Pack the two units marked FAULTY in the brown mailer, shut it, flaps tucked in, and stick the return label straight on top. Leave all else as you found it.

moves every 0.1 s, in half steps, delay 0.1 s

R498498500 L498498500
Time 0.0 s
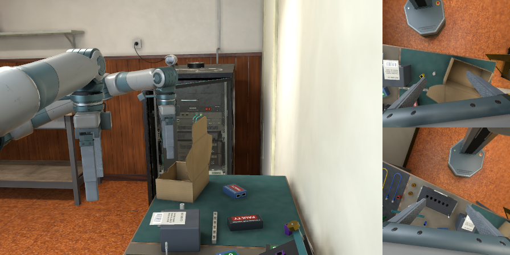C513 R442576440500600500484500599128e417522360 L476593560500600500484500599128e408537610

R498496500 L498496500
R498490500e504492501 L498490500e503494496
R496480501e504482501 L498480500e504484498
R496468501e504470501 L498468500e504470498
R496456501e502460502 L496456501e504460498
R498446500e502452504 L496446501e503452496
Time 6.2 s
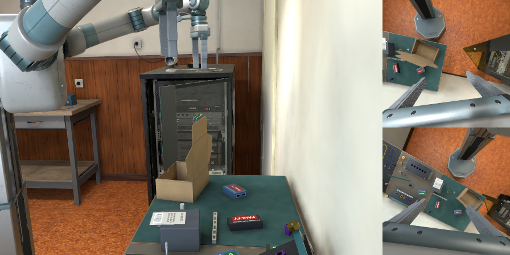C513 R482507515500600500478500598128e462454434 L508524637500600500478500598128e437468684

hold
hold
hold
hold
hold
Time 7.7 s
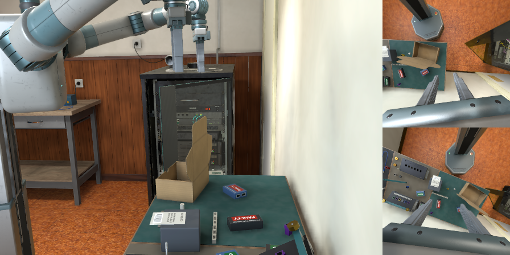C513 R491523523501600498496502600088e470458441 L510529636504600494500506600030e436474687

R558616557499538494500e555538568 L509538489486546488500
R560616557499538492500 L506536487486546488500
R560616557499538492500 L506538487486548488500
R560616557499538492500 L506538487488548487500
R560618557499536494500 L508538487488546487500
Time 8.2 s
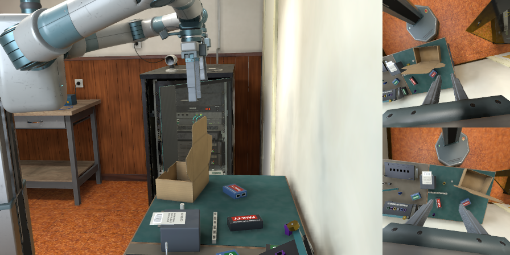C513 R503546534504600496522503597082e481466455 L512537634508598483533514593030e435482690

R562616557499536494500e547560587 L508538487486546488500
R562616557499538492500e543562587 L508536485486546488500
R562616557499538492500e540564592 L506536487486548488500
R562616557499538492500e536568592 L504536485488548487500
R562616557499538492500 L504536487488546487500
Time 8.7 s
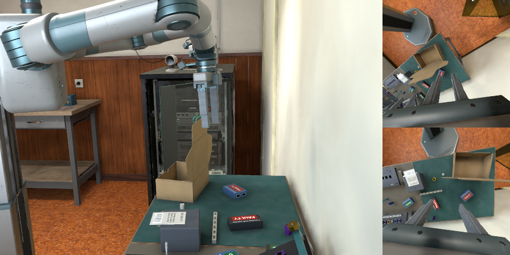C513 R516570546506600493547504588082e490478472 L514545631508595471563518576030e434491692

R562616557499538492500 L504536485486546488500
R562616557499538492500 L506536487486546488500
R562616557499538494500 L504538485487548490500e516538486
R560616557499538494500 L504538485489548489500
R556616557499538494500e502590609 L504536485488548487500
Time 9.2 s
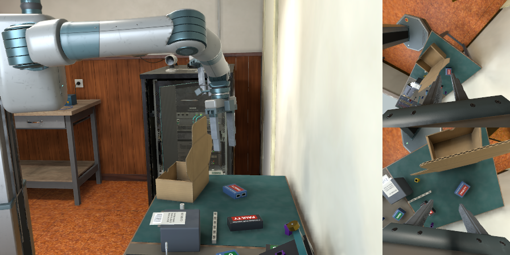C513 R529594557507599489568503573082e494495491 L516553629504592460585518550030e435498691

R550616558499538492500e494592614 L504536485488546487500
R540618559497538492500 L504536487486546488500
R525618557497536492500 L502538488486546488500
R513612553499534492500 L502536488486546488500
R501590542499528494500 L502536486488546487500
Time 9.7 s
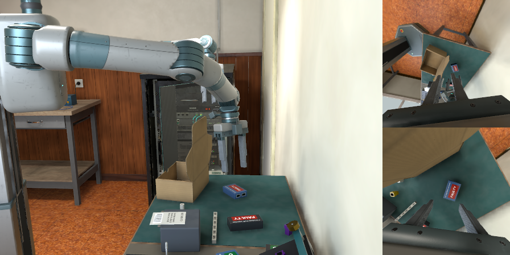C513 R537618569507599485585502553082e492513513 L517561627497587452597513518030e438506688

R496566531499520494500 L504536485488548487500
R496536517501512496500 L502536486488548487500
R497516506 L502536486488546487500
L500536488489544489500
L502532488489542489500
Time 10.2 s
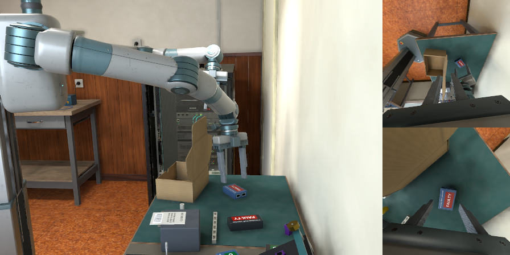C513 R537627573508598484589500545082e489521520 L518568625488584447599506488030e442511683

R498498498500500500500 L501526490491534491500
L499518492493526493500
L499508494
hold
hold
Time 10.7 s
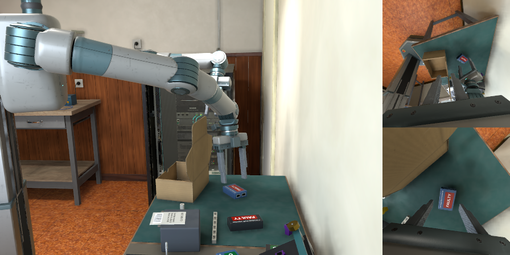C513 R537627573508598484589500545082e489521520 L519573624481582445595500468030e447515676

hold
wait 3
R495496495 L495496495
hold
hold
R496496497
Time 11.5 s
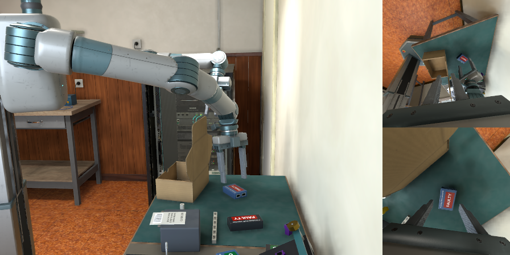C513 R537627573508598484589500545082e489520520 L519573623481582445595500468030e447515676

hold
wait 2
R498506498
R500516498
R500532498
R502544498
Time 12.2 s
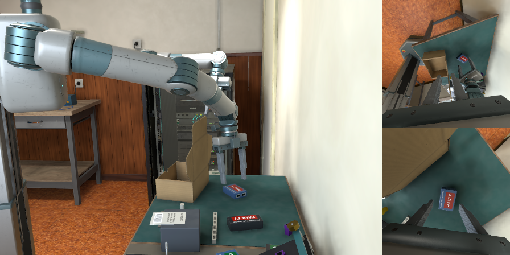C513 R537629573507598484589500545082e489522521 L519573623481582445595500468030e446515676

R500550498
R498550498
R498536498
R498524498
hold
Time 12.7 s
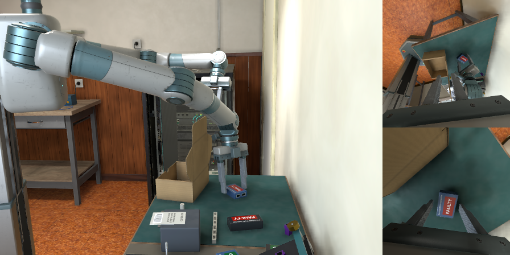C513 R537638573507598484589501545082e486529524 L519573623481582445595500468030e446515676

R498504496
hold
R498500496500500500462
R498498496
hold
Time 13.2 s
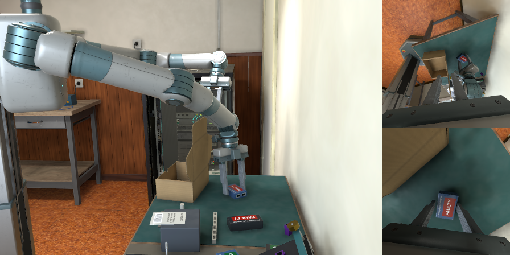C513 R537639573507598484589500545055e485530525 L519573623481582445595500468030e446515676

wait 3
R498486498
R498472498
R500444498502498500500
R503416496500496500500
R509388495500490500500
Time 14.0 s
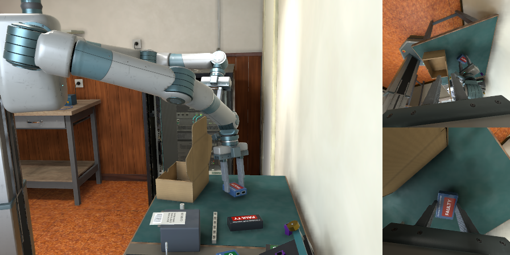C513 R537636573508598484589500545055e487528524 L519573624481582445595500468030e447515676

R510370497500486500500
R504358499500482500500
R494352503500480500500
R483352508500478500500
R471352512500478502500e512402480
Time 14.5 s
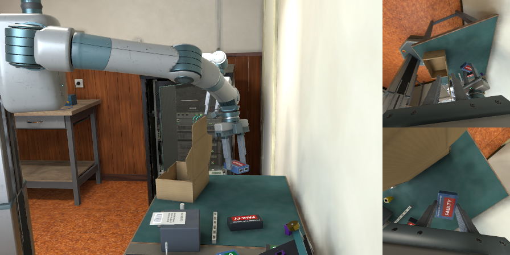C513 R539611574510598485585499553055e492510515 L519573623481582445595500468030e446515676

R462354517500478502500
R456356518498478502500
R450358520498478500500
R444360523498478500500
R435370526500478500500
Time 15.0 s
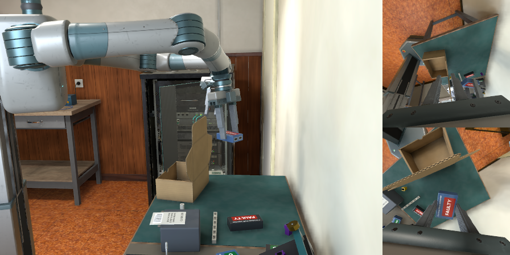C513 R531579578512598487574500567055e493486510 L519573623481582445595500468030e447516676

R423382530500478502500
R404408534500478502500
R388432540500478502500
R373462544500478500500
R369488547500478500500e489478542
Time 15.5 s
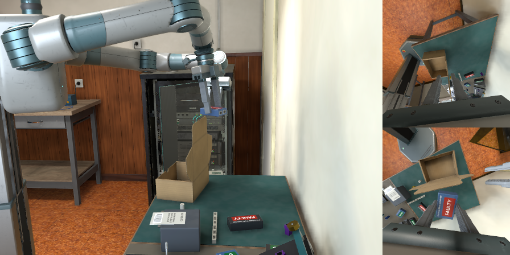C513 R516560584514598489564500577055e491475510 L519573623481582445595500468030e447516676

R373518546500480500500e490494552
R386546541500480502500
R411578531500480502500
R438604522500480502500
R467626512500480502500
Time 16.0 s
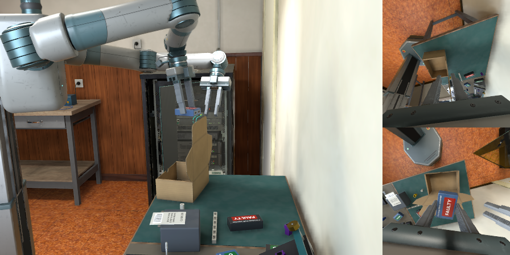C513 R492567594515598491551500586055e490476520 L518573624481582445595500468030e447516676

R491638505500482500500
R506644499502482500500
R516644496502482500500
R521640493502484500500
R523630493500484500500e497588510
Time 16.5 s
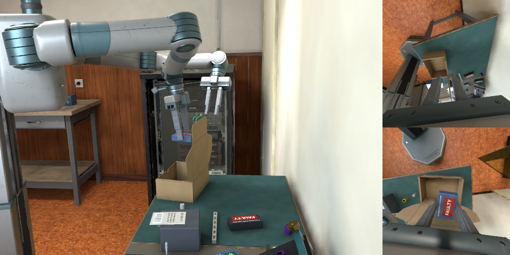C513 R491595596515599493540500592055e491495523 L519573623481582445595500468030e447516676

R519606494500488498500
R513576494500490498500
R506542497
R501518496
hold
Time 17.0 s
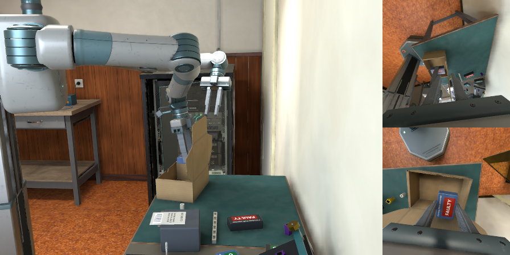C513 R495613595516598494533501594055e491505525 L519573624481582445595500468030e447516676

hold
hold
R498498498
R498504498
R498514498
R500534498502500500500
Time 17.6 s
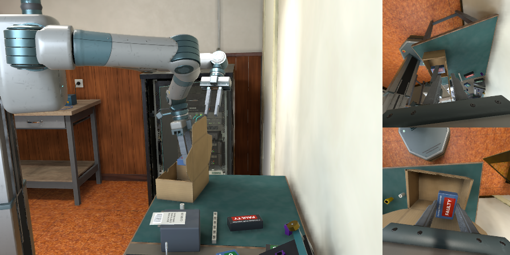C513 R495614595516598494533500595055e491506525 L519573624481582445595500468030e447516676

R500556498
R500578498
R500590498
R500590498
R500578498
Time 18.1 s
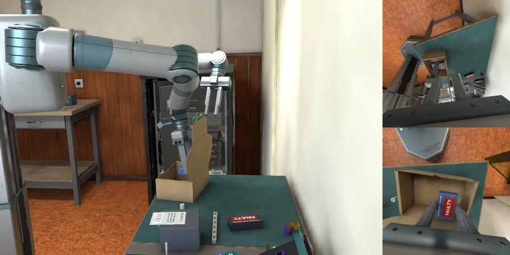C513 R495627595516599494533500595055e488517527 L519573623481582445595500468030e447516676

R498560498
R498538498
R498520498
R498508496
R498502496500500500513
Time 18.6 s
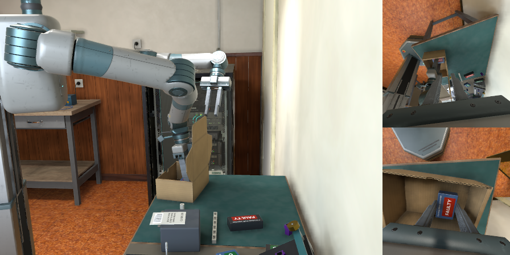C513 R495638595516598495532500595055e487523528 L519573623481582445595500468030e447516676

hold
hold
hold
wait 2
R500482498
R500462498
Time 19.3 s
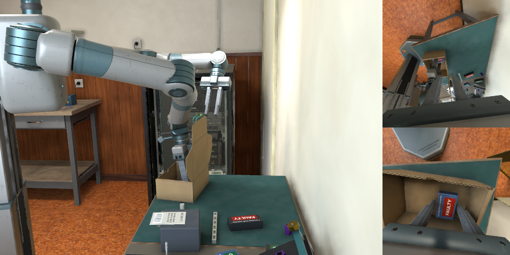C513 R495638595516598494532500595068e487523528 L519573623481582445595500468030e447516676

R500430498
R497404494
R492390481500498500500e522418469
R485390462500496500500e523414459
R475412429500494502500
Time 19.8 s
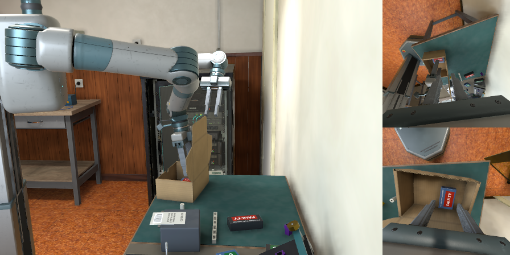C513 R494621593517598495532499595068e490510523 L519573624481582445595500468030e447516676

R465436402500492502504
R460462378500490502500
R457478366500490500500
R456492360498490500500
R456496358498492500500
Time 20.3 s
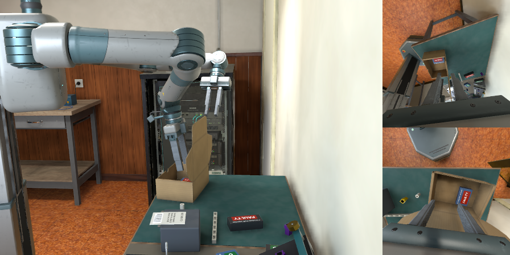C513 R488612573517598497526499597072e494502508 L519573623481582445595500468030e447515676

R459500356498492502500e501484379
R463500355500492502500e491502366
R471500354500490502500e481516349
R484500355500490500500e469530333
R506502360498488500500e458528332
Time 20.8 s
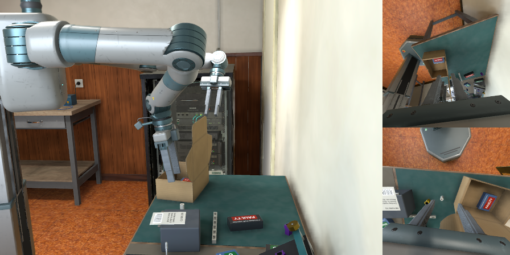C513 R481612545517599498520499598072e493500481 L519572623481582445595500468030e447515676

R532502369498488500500e449520337
R562502385498486500500e446512358
R586504398498488500500e451496385
R608504416500486500500e461484418
R622506430500486498500e476478451
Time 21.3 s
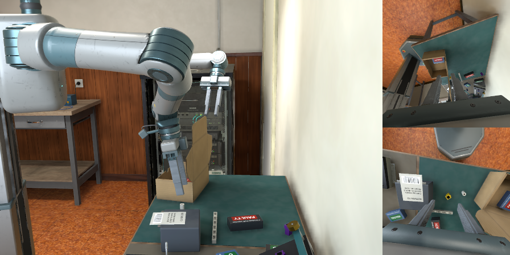C513 R490613520516599499511500599072e483504450 L519572623481582445595500468030e447516676

R632512445500484498500e487486473
R636518457500484498500e492508487
R637526468500482498500e503528510
R634534479500482498500e514530528
R628542492500480498500e522536548
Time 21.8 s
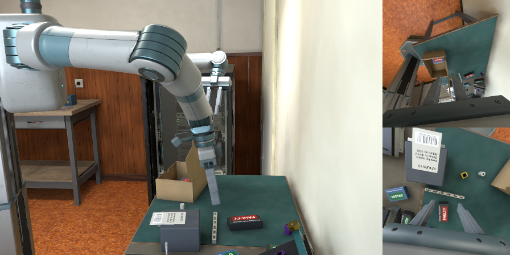C513 R520618510516599501499499600072e480504444 L519573623481582445595500468030e447516676

R613548498500482498500e525540557
R585546503500486498500e523538556
R557538505500490498500
R531524504
R510510503500496498500
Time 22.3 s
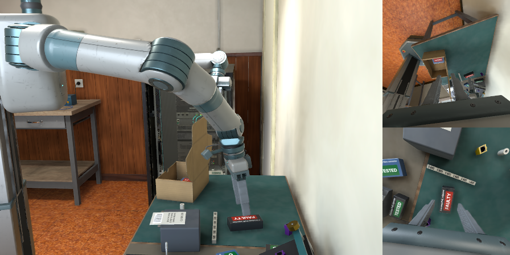C513 R537627509516599502489500599072e484510452 L519573623481582445595500468030e447515676

R502502502
hold
hold
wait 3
R496498502
hold
